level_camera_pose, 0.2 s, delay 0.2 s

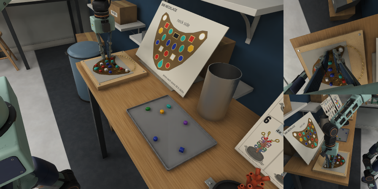R -171 438 853, 0 100 -1, 86 1 50, 18. Base. Camera 489, 1 63 77, 100 -2 0
R457610463500600499586501550018 B500500500

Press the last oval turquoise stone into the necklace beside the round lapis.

R458605462500600499587501549018
